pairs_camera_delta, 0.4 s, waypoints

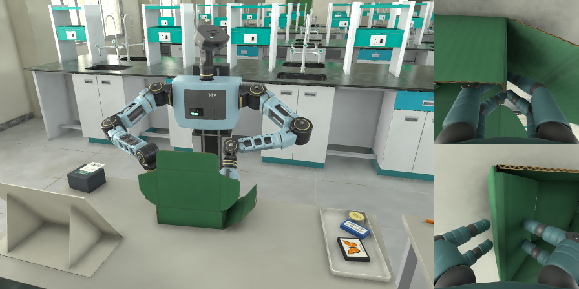R -196 230 1291, 29 89 35, 95 -21 -24, 45, tips 19 -30 114, 19 31 114, -19 30 114, -19 -30 114. L 37 225 1262, -8 96 -27, 99 5 -11, 0, tips 17 4 130, 19 -8 130, -19 -5 129, -19 4 129. Base. Camera 771, -1 -92 -40

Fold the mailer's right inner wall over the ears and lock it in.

R: position x=-3 y=+15 z=+5 rotation rx=+1.2 ry=-3.2 rz=+7.9 grip=+1 thumb thumb_x=+0 thumb_y=+0 thumb_z=+0 index index_x=+0 index_y=+1 index_z=+0 middle middle_x=+0 middle_y=+4 middle_z=+1 ring ring_x=+0 ring_y=+0 ring_z=+0 | L: position x=+1 y=+9 z=+4 rotation rx=+0.8 ry=+0.2 rz=-0.4 thumb thumb_x=+1 thumb_y=-26 thumb_z=-17 index index_x=+0 index_y=+38 index_z=-30 middle middle_x=+0 middle_y=+35 middle_z=-27 ring ring_x=+0 ring_y=-35 ring_z=-28 | base forward=+0 left=+0 turn_left=+0.0
